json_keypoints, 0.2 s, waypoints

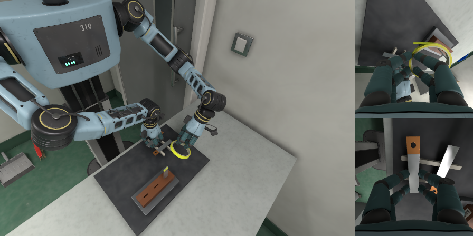R 338 95 38, 0 0 -100, 98 18 0, 13, tips 19 -15 130, 19 15 130, -19 15 130, -19 -15 130. L 484 141 138, -14 -47 -87, 56 -76 32, 0, tips 18 6 130, 19 -10 130, -19 -12 131, -19 5 130. Base. Camera 713 -178 730, -43 51 -75, 72 70 6
{"right": {"points": [337.7, 95.4, 158.1, 321.4, 92.2, 38.1, 354.3, 98.1, 38.1], "thumb": [18.6, -14.8, 129.8], "index": [18.6, 14.9, 130.5], "middle": [-18.6, 15.1, 130.2], "ring": [-18.6, -14.6, 130.2]}, "left": {"points": [500.2, 196.9, 242.9, 489.4, 132.9, 141.4, 477.9, 148.4, 134.9], "thumb": [18.2, 6.4, 130.0], "index": [18.6, -10.1, 130.2], "middle": [-18.6, -11.9, 131.2], "ring": [-18.6, 4.8, 130.0]}, "base": [0.0, 0.0, 0.000]}

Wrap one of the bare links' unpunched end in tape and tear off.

{"right": {"points": [336.2, 93.3, 164.5, 326.1, 91.8, 44.6, 346.2, 94.3, 44.5], "thumb": [18.6, 4.9, 120.4], "index": [18.6, -16.6, 111.7], "middle": [-18.6, -16.1, 112.3], "ring": [-18.6, 16.3, 112.5]}, "left": {"points": [500.2, 196.9, 243.0, 489.3, 133.0, 141.5, 478.0, 148.2, 135.1], "thumb": [19.4, -12.8, 119.8], "index": [17.6, 22.7, 106.3], "middle": [-20.6, 20.1, 111.2], "ring": [-19.6, -24.2, 110.0]}}
